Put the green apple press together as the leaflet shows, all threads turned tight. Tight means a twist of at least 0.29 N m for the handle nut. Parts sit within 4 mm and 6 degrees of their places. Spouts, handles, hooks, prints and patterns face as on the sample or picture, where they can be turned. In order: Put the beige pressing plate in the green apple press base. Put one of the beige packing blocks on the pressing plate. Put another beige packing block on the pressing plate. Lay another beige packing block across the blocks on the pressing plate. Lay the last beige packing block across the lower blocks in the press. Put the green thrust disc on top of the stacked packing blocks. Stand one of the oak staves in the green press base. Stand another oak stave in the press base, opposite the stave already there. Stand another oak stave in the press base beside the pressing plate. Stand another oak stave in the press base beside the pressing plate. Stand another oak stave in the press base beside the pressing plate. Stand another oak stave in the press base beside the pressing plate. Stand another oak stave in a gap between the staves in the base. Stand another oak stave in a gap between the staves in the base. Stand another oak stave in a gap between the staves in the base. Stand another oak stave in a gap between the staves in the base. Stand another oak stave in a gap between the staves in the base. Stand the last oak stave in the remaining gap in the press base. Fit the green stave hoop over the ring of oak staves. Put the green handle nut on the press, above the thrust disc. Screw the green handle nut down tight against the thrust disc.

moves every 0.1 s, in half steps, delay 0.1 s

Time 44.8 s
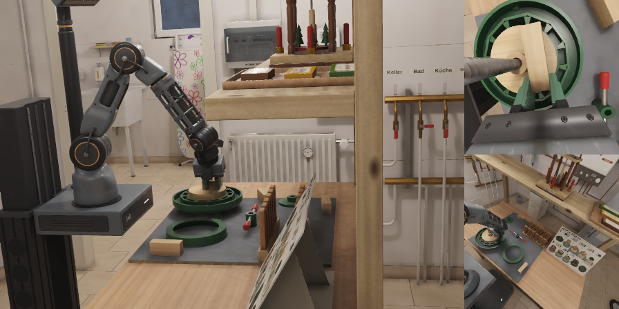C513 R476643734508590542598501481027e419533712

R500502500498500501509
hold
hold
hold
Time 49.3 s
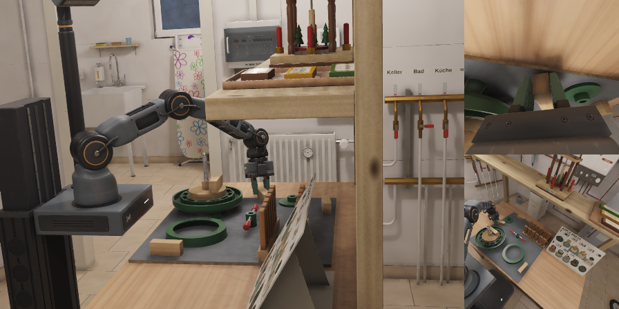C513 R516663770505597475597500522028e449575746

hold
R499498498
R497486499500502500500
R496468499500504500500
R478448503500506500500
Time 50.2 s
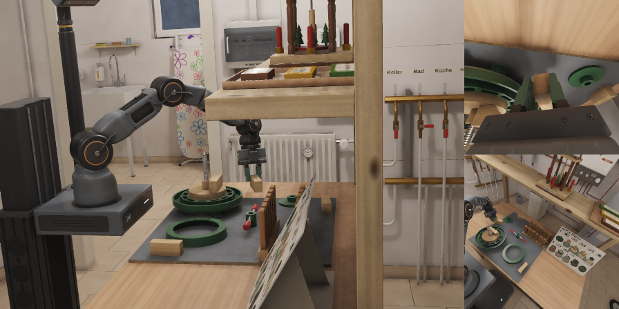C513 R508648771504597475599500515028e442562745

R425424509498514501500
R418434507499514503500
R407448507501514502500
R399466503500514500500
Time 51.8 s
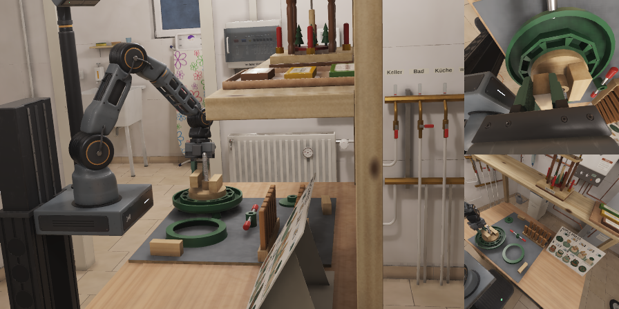C513 R463640756495597475598500481028e416534733

R500500500
hold
R499508498
R499516496
R499520496
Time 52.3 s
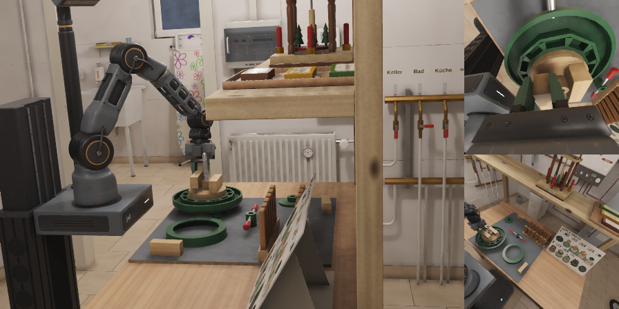C513 R463641756495597475598500481028e416535733

R499518498499500498500
hold
hold
R500502500
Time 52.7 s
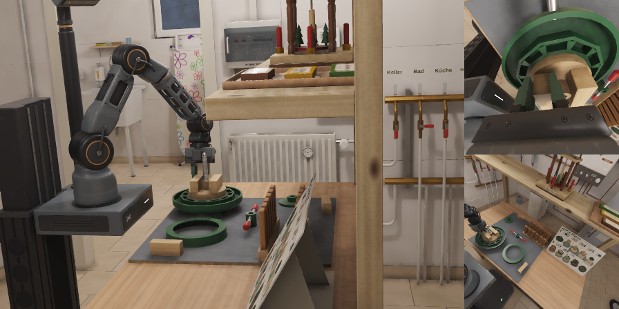C513 R463644756496597475598499481028e417536734

hold
R500502500500500500510
R500502500500500500509
hold
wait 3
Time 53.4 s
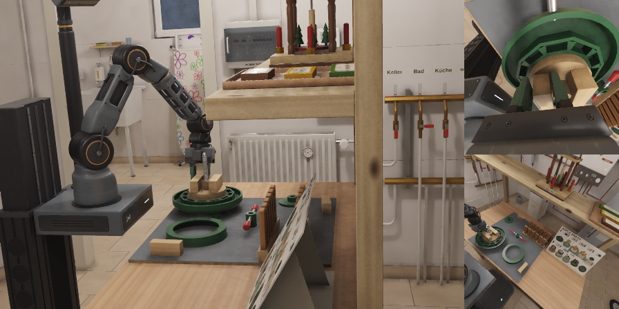C513 R463644756496597475598499481037e417536734

R500496500
R500482500
R500466500
R502450499498494501500
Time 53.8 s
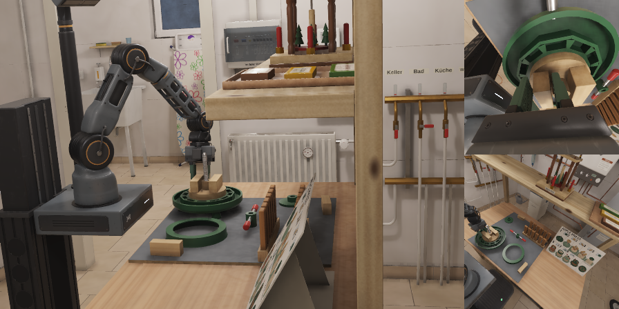C513 R463642756496597475598499481037e417535734

R506442500498488501540
R526450502496480499540
R548466504492470501540
R575488508492464501540
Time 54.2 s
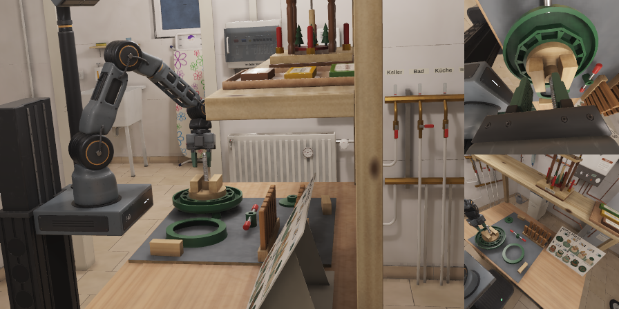C513 R467631756499596472600499492037e412532731

R593502512491462499540
R599510512490462497540
R601512510490462497537
R599514504492462496500
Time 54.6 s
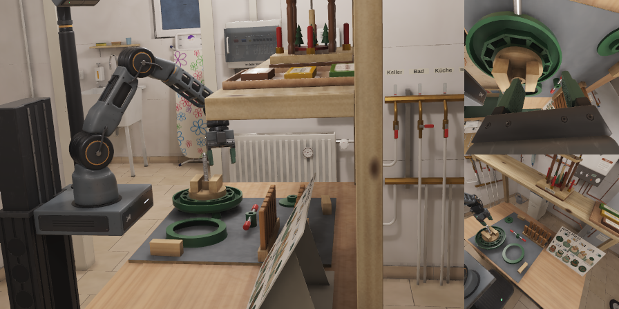C513 R486631759508594466598499520070e421538736

R599516498492460496500
R595518488492460494500
R595518482494462494500
R592520472494462494500
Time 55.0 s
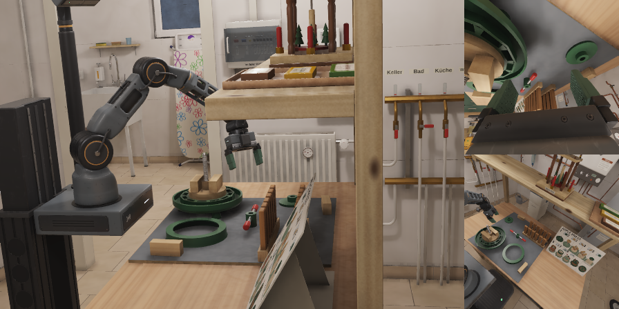C513 R507634758520591465588499547094e432547739

R591522464494462494500
R589524458495462491500
R588524455497462491500
R587524451495460491500
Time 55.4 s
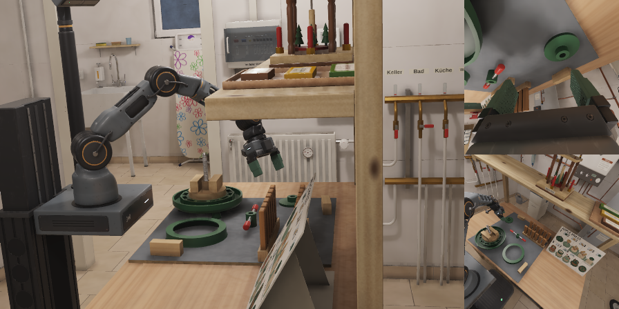C513 R526639750534589468572498570094e440555737

R585524452495460491500
R585524452495462491500
R587524451497462491500
R587524453497462491500
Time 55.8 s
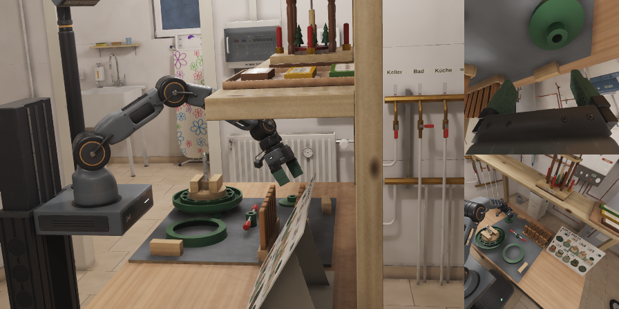C513 R544644740546585476549498587094e448563731

R585524453495462491500
R584524454495462491500
R578524456497464491500
R560518466497472492500
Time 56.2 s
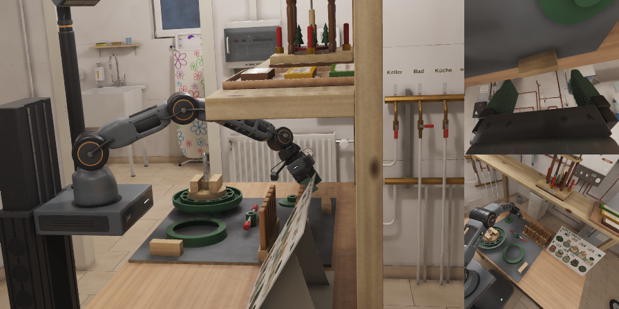C513 R562649731556582487523499597094e456575724

R539512478498482494500
R518504492499492496500
hold
R502500499
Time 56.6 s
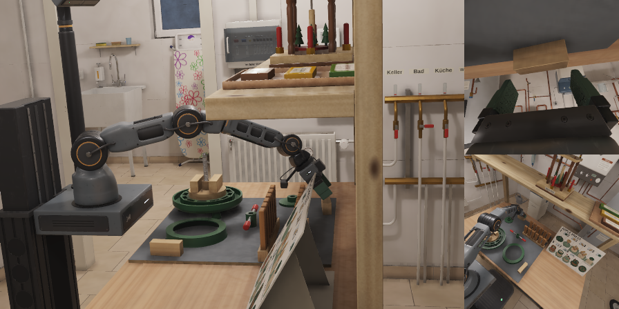C513 R570651727560580493512500599094e460586720

hold
hold
R499506503502496499500
R498514507502492499500
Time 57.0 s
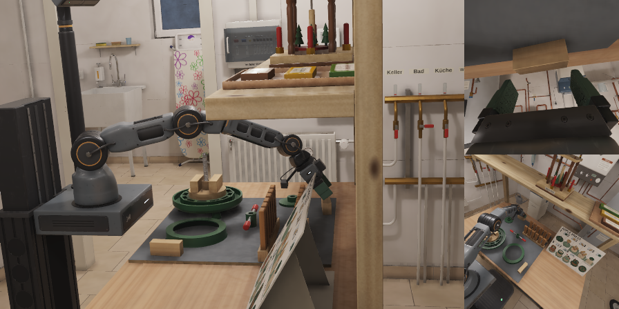C513 R570651727560580493512500599094e460586720

R499520504500494500500
R499524503
R500524500
R500524500
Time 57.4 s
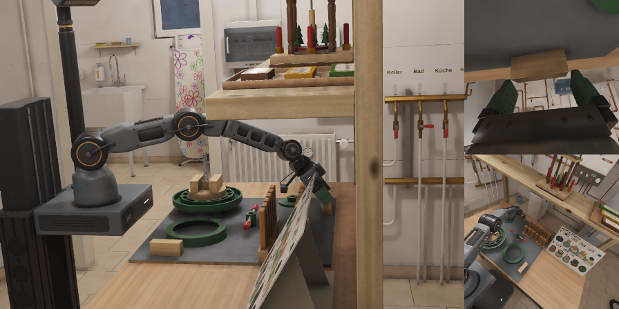C513 R570655728560580495508500600094e460588720

R500526500
R500524500
R498520501
R498518501
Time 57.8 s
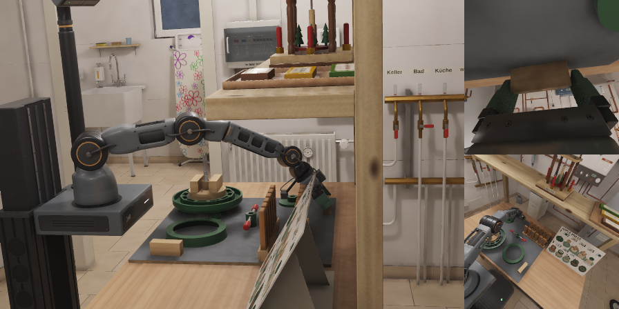C513 R570660728560580495509500600094e461592720

R500510500
hold
hold
R499500498500500500485
R500500500
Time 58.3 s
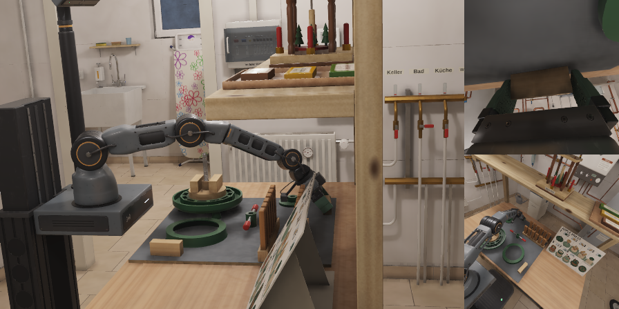C513 R570662728560580495509500600094e461593720

hold
hold
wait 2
R500498500
R500486500500502500500
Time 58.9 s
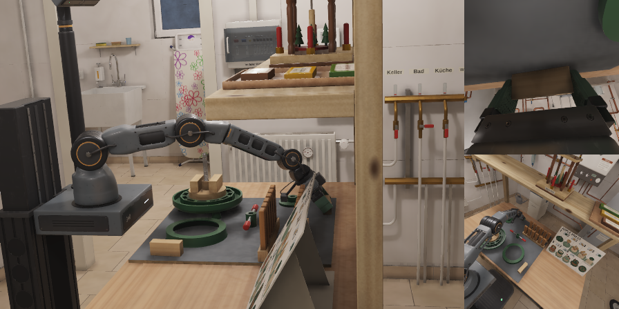C513 R570662728560580495509500600090e461593720

R499468498500506500500
R496446499500516500500
R488432502501528502500
R478426510500534500500
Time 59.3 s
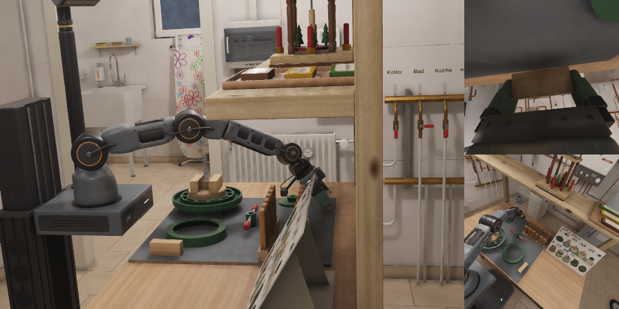C513 R569656728560580492514499599089e460589721

R467432514500536500500
R453444518500538500500
R443454524498538501500
R431466532499536503500
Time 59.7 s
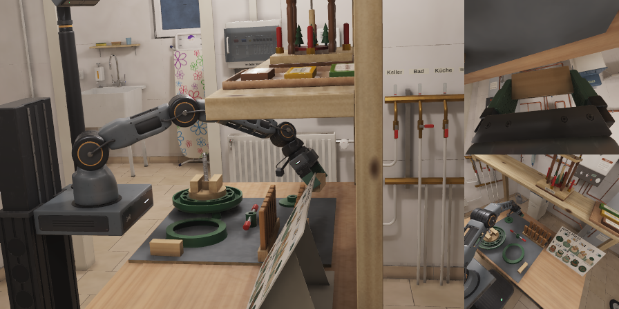C513 R562642730556580477539499592089e456576725

R422476538501536502500
R414482540500538500500
R411484543500538500500
R409486544499538503500
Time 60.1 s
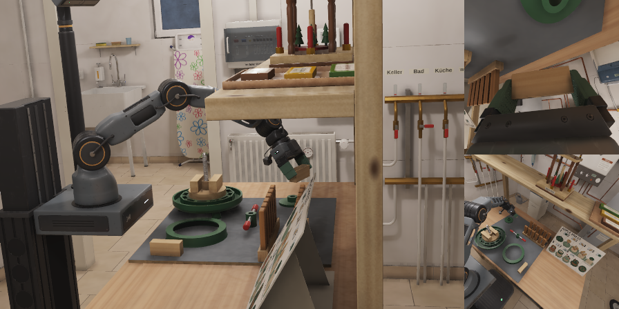C513 R546636738548580463562499578089e449564732

R409486544499538503500
R409486544501538502500
R408486545501538502500
R408486545501538502500
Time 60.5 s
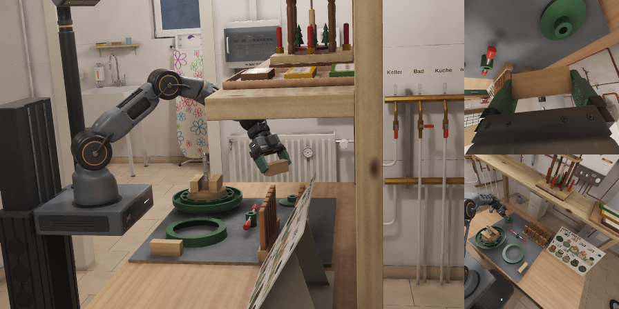C513 R527633747536580452581499558089e441556738

R408488545501536502500
R408488540501536502500
R411490535499538503500
R412492526501538502500
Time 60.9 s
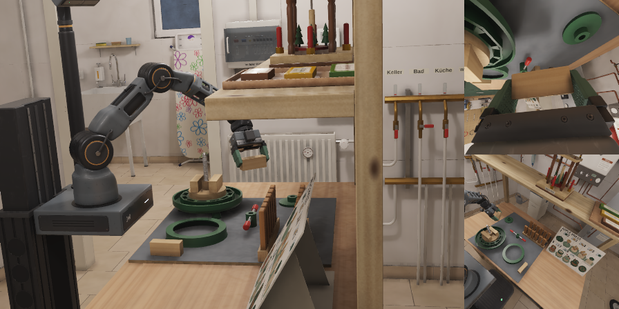C513 R508630756522580445594499535089e434551743

R410494514501538502500
R409496500501538502500
R409500489501538502500
R414506477501536502500
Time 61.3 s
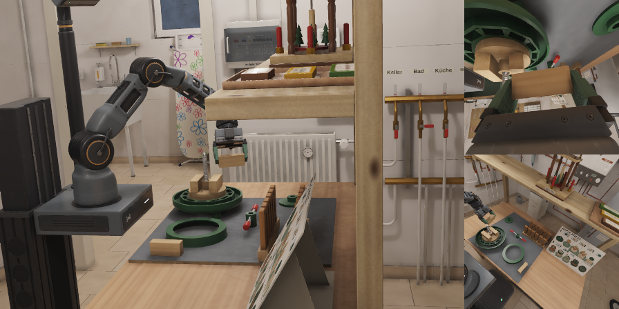C513 R489628758506580441600498508089e428547744

R421506468501532502500
R441506470501526504500
R461506480501518504500
R482504489
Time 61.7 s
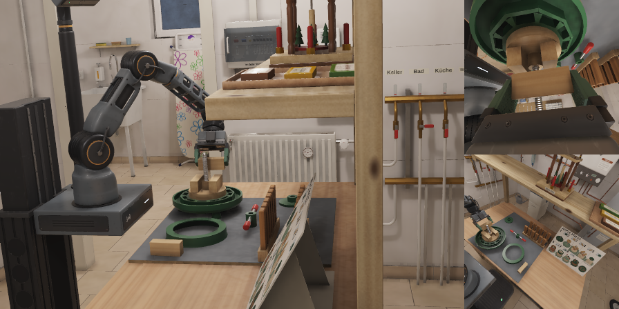C513 R473629753492581442599499485089e423541740

hold
R500500500500500500500
hold
hold
R501508502498500501500
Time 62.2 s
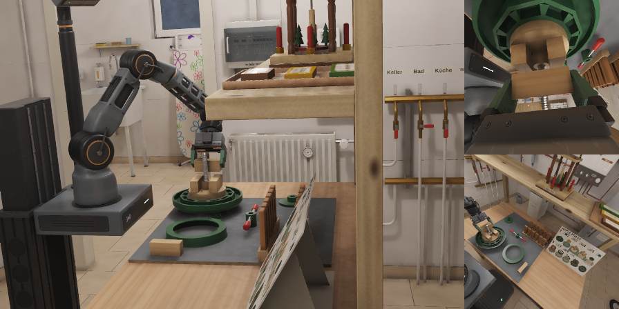C513 R471630751489581442598500481089e422540739

R501516502
R501522502498502501500
R500520500
hold
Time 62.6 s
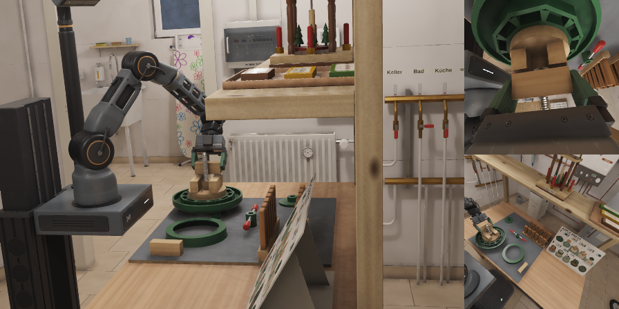C513 R471633752488580441598500481089e424542741

R500504500
hold
hold
R500504500500500500510
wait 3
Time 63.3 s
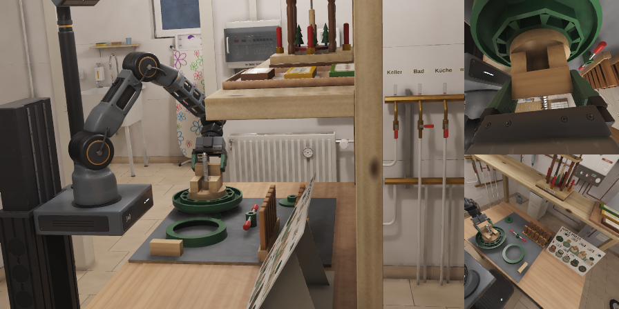C513 R471634752488580441598499480089e424543741

hold
hold
R500490500
R500474500
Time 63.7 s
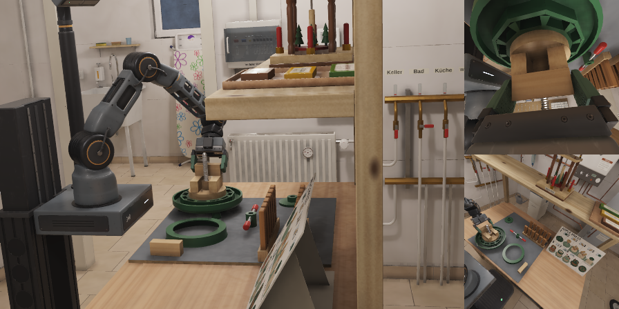C513 R471634752488580441598499480094e424543741

R500456500
R500442500500502500500
R498436494502512499500
R495436485506526498500
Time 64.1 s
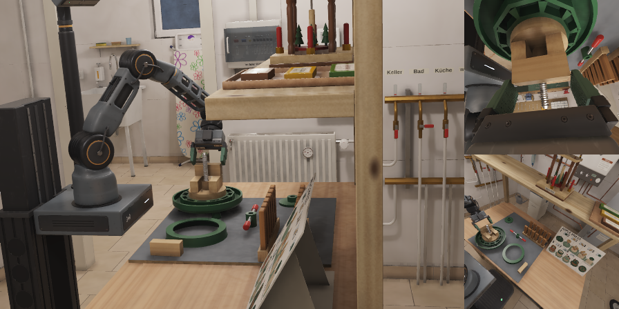C513 R471626752488580441598499480094e421540739

R491452469507534495500
R487474450506538494500
R485500431506538494460
R482522417504538492460
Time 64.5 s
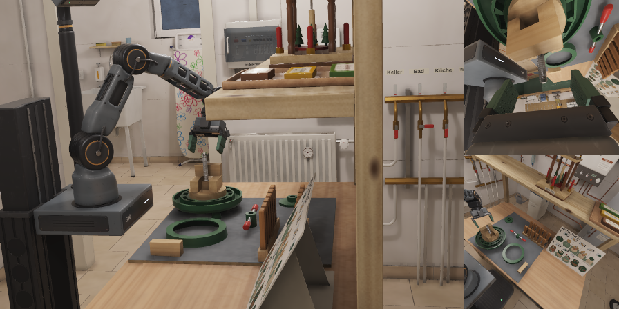C513 R469616746478583449591498458094e417535732

R481534409504538492460
R481536407504538492500
R480536405505538490464
R481536407505536490500
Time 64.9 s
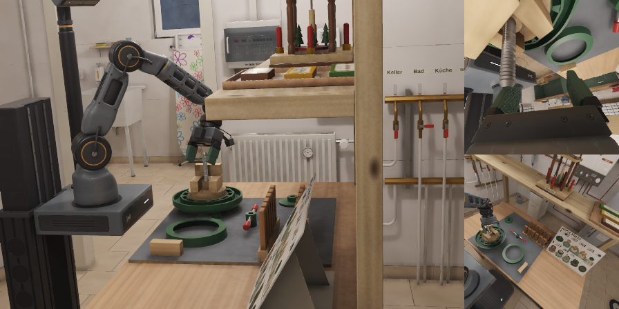C513 R466622727470586459575495434077e416532723

R481534407503538490500
R482534407504538492500
R482536407504538492500
R482538407503536490500
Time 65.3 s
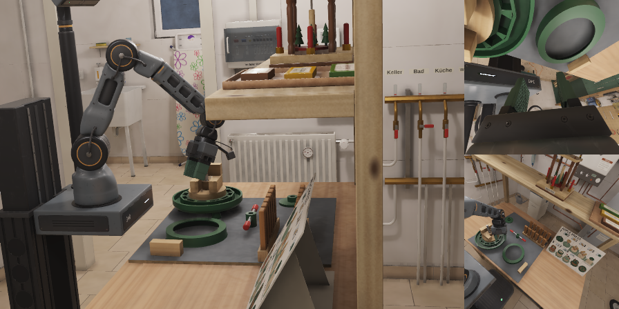C513 R462630707466590472553494416050e415531714

R482536407503536490500
R482536407503538490500
R484536406503538490500
R484538406503538490500
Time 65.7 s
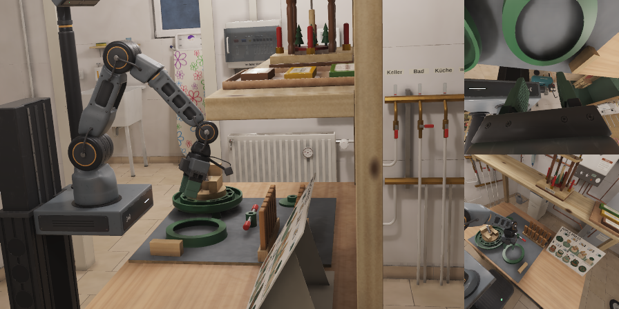C513 R458637690465592483531494405050e417532705

R484536406504538492500
R484536406506538492500
R484536406505536490500
R486536410503534490500
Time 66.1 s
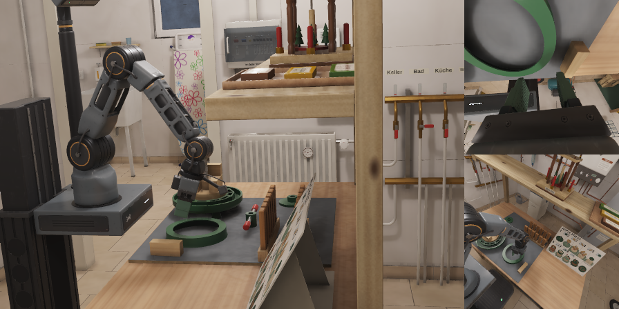C513 R455645667469595498498497400050e420536693

R487530426502530493500
R492522448501522496500
R496512470501512497500
R500504487499504498500
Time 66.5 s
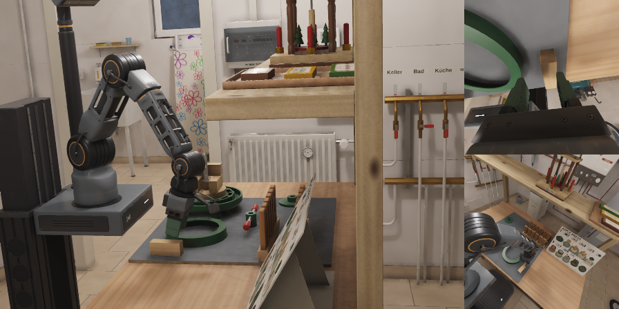C513 R452652651474596506476500403050e421540682

hold
hold
R502510495
R505522490499500503500
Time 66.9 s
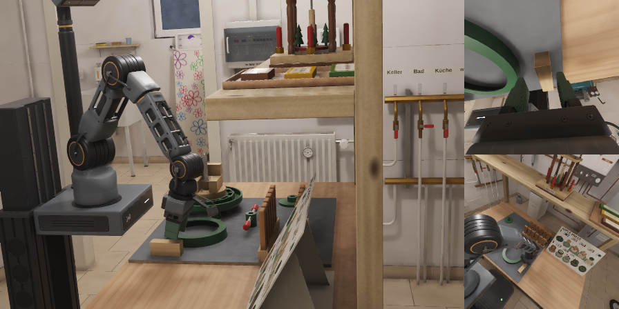C513 R452652650475597507474500403050e421541681

R505532490
R503538497
R500536500
R500530500
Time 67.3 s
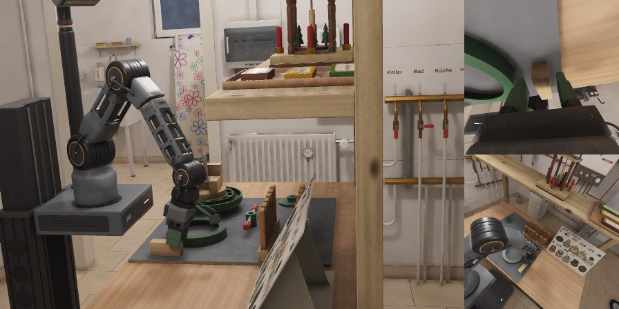C513 R453658648474596506474499403050e424545678

R500516500
hold
hold
R500500500500500500467
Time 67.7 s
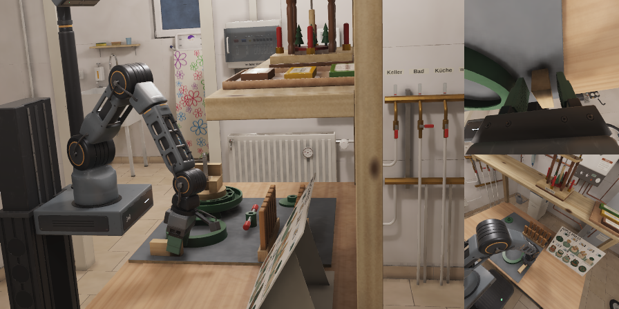C513 R453662648474596506474499403050e426547676

R500500500
hold
hold
hold
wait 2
